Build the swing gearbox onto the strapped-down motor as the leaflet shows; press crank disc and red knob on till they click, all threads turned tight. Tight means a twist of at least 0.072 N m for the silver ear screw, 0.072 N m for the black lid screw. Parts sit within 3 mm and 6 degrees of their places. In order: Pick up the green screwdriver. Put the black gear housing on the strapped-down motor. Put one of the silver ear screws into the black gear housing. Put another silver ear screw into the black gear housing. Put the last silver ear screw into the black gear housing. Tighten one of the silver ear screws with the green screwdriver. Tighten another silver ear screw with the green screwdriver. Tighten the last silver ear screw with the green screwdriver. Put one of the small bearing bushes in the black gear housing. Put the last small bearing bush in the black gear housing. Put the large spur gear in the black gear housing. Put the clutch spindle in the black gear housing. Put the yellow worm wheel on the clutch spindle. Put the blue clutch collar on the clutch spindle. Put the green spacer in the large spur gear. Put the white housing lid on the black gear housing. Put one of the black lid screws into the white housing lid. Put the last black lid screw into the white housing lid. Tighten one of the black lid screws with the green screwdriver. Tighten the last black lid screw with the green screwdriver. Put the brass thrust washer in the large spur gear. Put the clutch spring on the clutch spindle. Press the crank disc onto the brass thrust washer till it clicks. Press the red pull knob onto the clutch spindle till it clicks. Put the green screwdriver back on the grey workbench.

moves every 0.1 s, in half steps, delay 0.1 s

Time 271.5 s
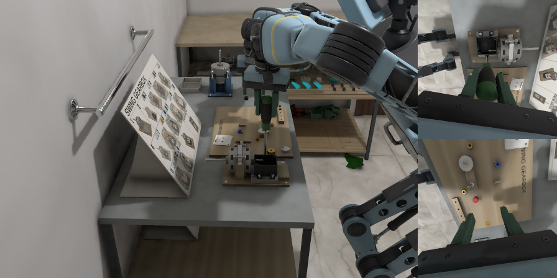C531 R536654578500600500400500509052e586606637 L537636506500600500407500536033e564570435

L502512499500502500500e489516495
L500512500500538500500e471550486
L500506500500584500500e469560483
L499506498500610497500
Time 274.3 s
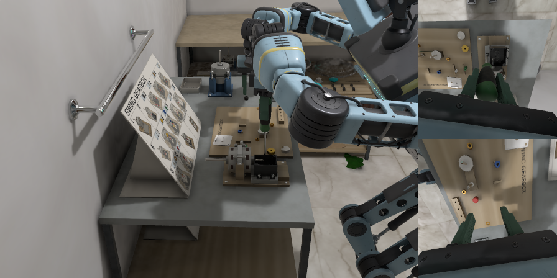C531 R536654578500600500400500509052e586606637 L537636506500600500476500403033e552600432

L500498500498386501500
L500498500498384501500e505482494
L502498499498384501500
L502498499498386501500
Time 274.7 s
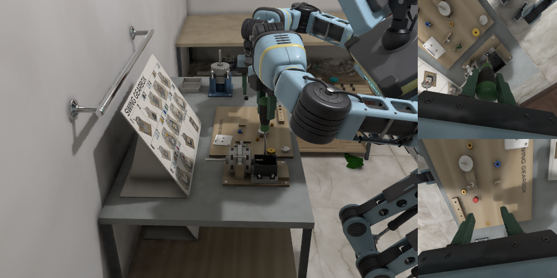C531 R536654578500600500400500509052e586606637 L537636506500600500557500418033e552598432

L501500502501384502500e504482499
L501500502501382502500
L500500500500384500500e506478501
L500500500498384501500
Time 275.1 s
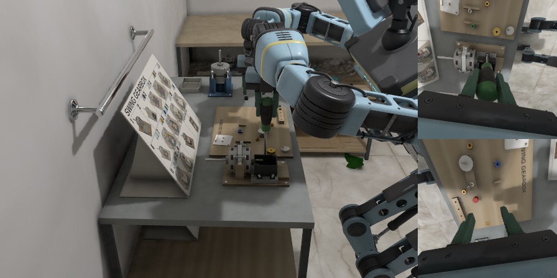C531 R536654578500600500400500509052e586606637 L537636506500600500600500490033e553594431

L500498500498384501500
L500500500500384500500e507478500
L500500500500386500500
L500498500500384500500
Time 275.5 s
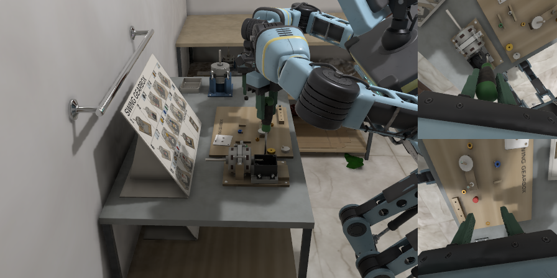C531 R536654578500600500400500509052e586606637 L537636506500600500579500561033e555590431

L501498502498384501500e510474500
L501500502498384501500
L500500500500384503500e510476500
L499500498501382502500e513470501
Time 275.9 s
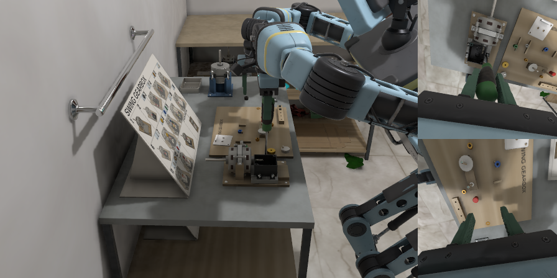C531 R536654578500600500400500509052e586606637 L537636506500600499505500600033e556585431

L500498500500384500500
L500498500500384500500
L498500501498386501500e513472505
L498500501498416501500
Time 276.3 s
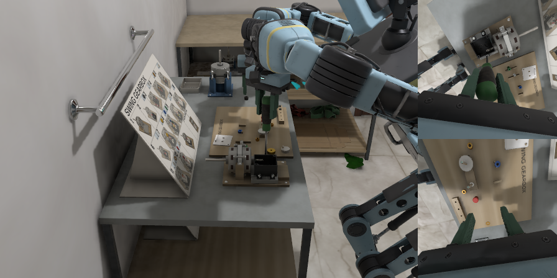C531 R536654578500600500400500509052e586606637 L537636506500600500420500559033e559579432

L500498500500462500500
L500498500500490500500
L500498500
hold
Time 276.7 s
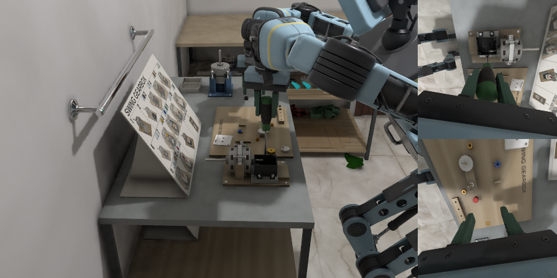C531 R536654578500600500400500509052e586606637 L537636506500600500406500535033e560576433

L500504500
L500510500501500502500
L500510500
L500506500
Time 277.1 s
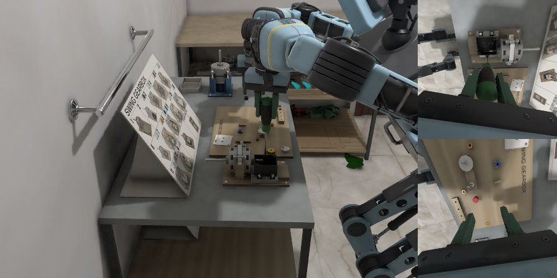C531 R536654578500600500400500509052e586606637 L537637506500600500406500535033e560577433

hold
hold
L500504500500524500500
L500504500500550500500
L500504500502578499500e490520497
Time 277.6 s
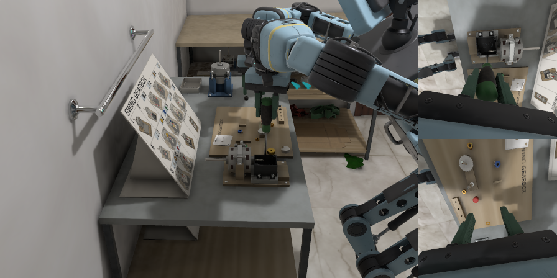C531 R536654578500600500400500509052e586606637 L537637506500600500407500537033e560577432

L500504500502600499500
L500504500502610499500
L500504500502614499500e489526495
L497504500502614499500
